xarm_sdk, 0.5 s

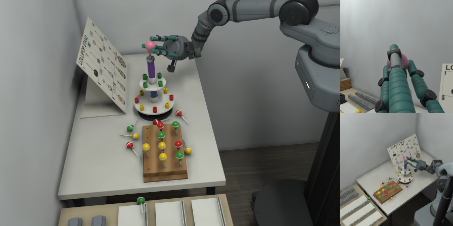R 669 -125 304, 53 71 46, 45 -70 56, 36. Base. Camera 522 1007 906, 6 -77 -63, -100 -4 -4
arm.set_servo_cartesian([668.6, -125.4, 304.0, 50.5, -43.9, 172.9])
arm.set_gripper_position(236)
base.move(0.0, 0.0, 0.0)

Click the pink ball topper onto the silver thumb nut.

arm.set_servo_cartesian([668.9, -125.4, 302.0, 49.2, -45.1, 174.6])
arm.set_gripper_position(196)
base.move(0.0, -0.1, 0.0)
